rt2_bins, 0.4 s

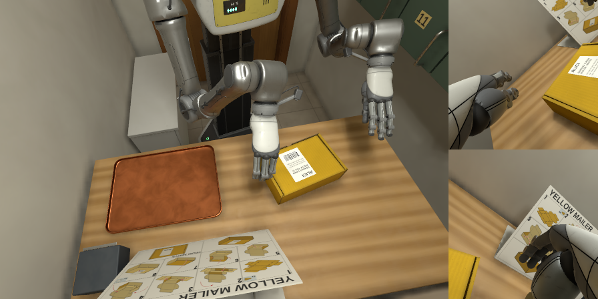R 548 -117 193, 2 -12 -99, 95 -32 5, 69, tips 12 8 134, 24 93 135, 6 93 136, -11 94 131. L 494 249 175, 13 -5 -99, -92 37 -14, 39, tips 30 -105 101, 29 -155 104, 4 -166 110, -19 -156 105. Base. Camera 807 -281 751, -52 11 -85, 32 94 -7

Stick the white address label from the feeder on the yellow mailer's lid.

1 128 128 128 128 128 128 86 128 128 128 128 128 128 128 128 128 128 128 128 128 128 128 128 128 128 158 128 128 128 128 128 128 128 128 128 128 128 128 128 128 128
